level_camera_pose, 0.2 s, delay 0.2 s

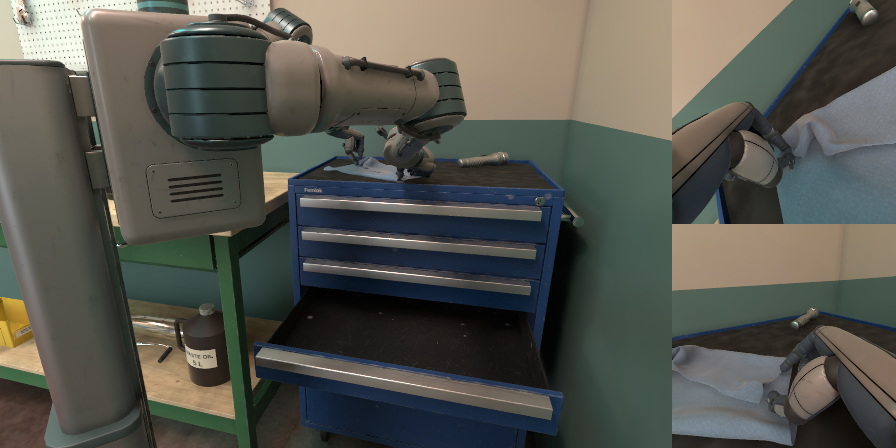R 194 197 1080, -18 67 72, 85 -26 46, 14, tips 15 25 122, 15 71 122, 6 37 87, -9 31 78, -18 32 70. L 67 201 1314, 16 98 13, -70 20 -68, 0, tips 16 -44 120, 17 -59 122, 7 -33 70, -8 -29 64, -17 -31 57. Camera 606, -1 30 95, 100 2 0
R549549520482567572585474546014t500500500i500500500m500500500r500500500l500500500 L517550578516598513430520432000t500500500i500500500m500500500r500500500l500500500

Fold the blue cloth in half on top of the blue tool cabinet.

R549550520482567572585474546013r500500499 L518551579t503476486i505529487r499500499l501499502
